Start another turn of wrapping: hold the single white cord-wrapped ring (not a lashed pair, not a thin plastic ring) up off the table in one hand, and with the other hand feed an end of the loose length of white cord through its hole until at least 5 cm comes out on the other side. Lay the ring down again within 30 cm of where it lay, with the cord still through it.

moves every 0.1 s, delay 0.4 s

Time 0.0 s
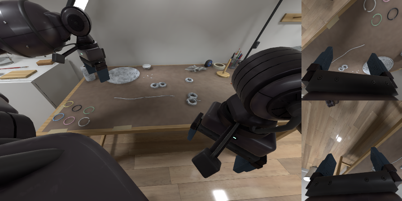C542 R538562273501600499425501566094e617528242 L443553344500600499425500566094e366519308

hold
R500504500e501509502 L500504500e501507502
R501512501499500501500e502526508 L501512501499500501500e503523505
R501522501498500502500e503544516 L501521502e506539507
R502529502e503553521 L502527503499500501500e506547506
R500530501e502553522 L500530501499500501500e505548503
R499524499500500500500e500546521 L499526499e504542501
R499521499e500541520 L499522499e503536499
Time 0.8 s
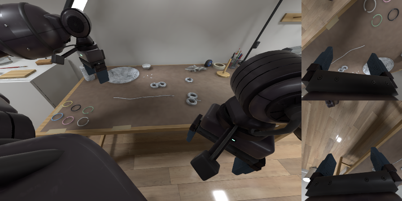C542 R536563271499600498425501566094e616534242 L442554342499600498425500566094e366523307

R500520500e499538520 L500520500e503532498
R500520499501500499500e497537520 L500520500501500499500e503531497
R499517499e496535520 L499518499e502529496
R499513499501500499500e494530521 L499514498501500499500e502526496
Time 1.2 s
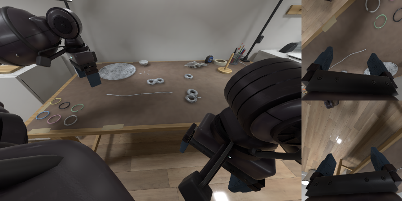C542 R530562264498600497425501566094e610542244 L436553336498600497425500566094e362529301

R500507500501500499500e496519516 L499507499501500499500e501518497
L499501499
L499498499
hold
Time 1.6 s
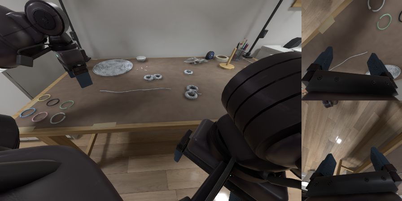C542 R526559259499600498425501566094e605543246 L432550331499600498425500566094e358529296

hold
hold
Le501505502
R500500500 Le502512504
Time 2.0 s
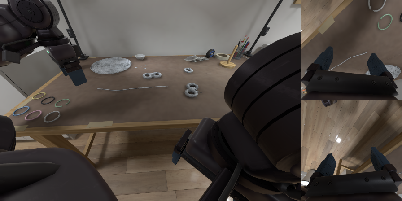C542 R525556258500600499425501566094e603544248 L430547329500600499425500566094e358530293

Le503516505
Le504517506
L501501501500500499500
L505501503500502497500
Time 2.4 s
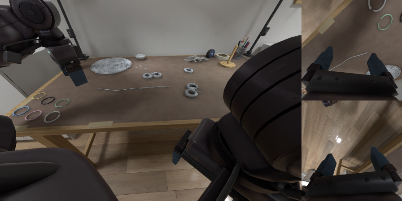C542 R525556258500600499425501566094e603545248 L430547329500600499425500566094e358530294

L510502505501505494500e501499501
L519504511501511489500e501499503
R500500500 L500500500500500500500e500500500
hold
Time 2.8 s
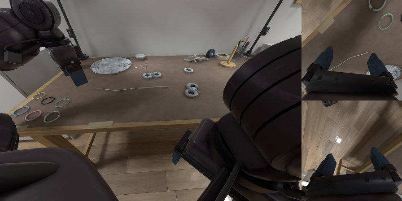C542 R525556258500600499425501566094e603545248 L431547330502600499425502567094e359537296

hold
hold
hold
R501500500 L501500500
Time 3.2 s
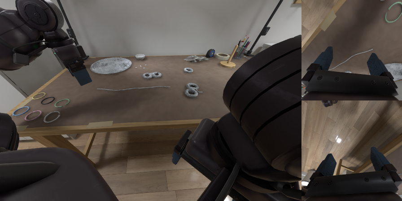C542 R525556258500600499425501566094e603545248 L432547331504600500427503568094e360537296

R503500501501502500500e505496497 L504501502502502498500e500498500
R507500504501504501500e511491492 L509502506504505495500e499499499
R513500507503508502500e519484485 L517504511507510490500e501506501
R520499510504511503500e526479476 L526505517510514486500
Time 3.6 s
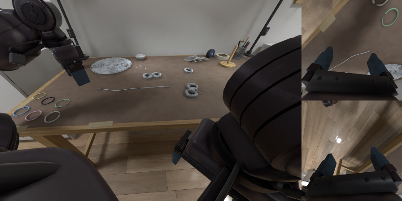C542 R525556258500600499425501566094e603545248 L433547331504600500427503568094e360537296

R526500513505515504500e530475468 L534507522514517482500
R529499515505517504500e530473464 L538507524517519480500
R529499515506518505500e526483464 L539507524520519479500
R530499516505517505500e521495466 L540506525522519480500
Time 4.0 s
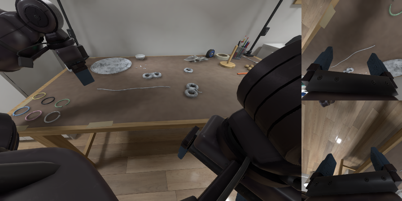C542 R530556261498600503432496573094e611539242 L439549335517598507437505577094e360539297

R531500516505517506500e518503466 L541505526524517481500
R530499516505518506500 L541503526525516482500
R530499515505518506500 L540501525526514483500
R530499516504517507500 L540500526527513486500
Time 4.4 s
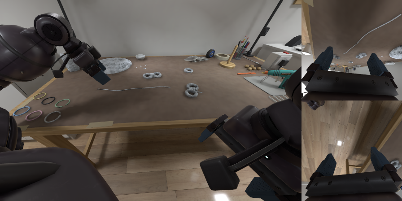C542 R542556267493599512453486587094e621532228 L455552345548585523461497592094e364551298

R530499515504517508500 L542500527526513493500
R530499515504517508500 L544500529526513501500e523500533
R530499516504517508500e506509476 L546501531526513510500
R530499516504517508500 L547502531525513516500
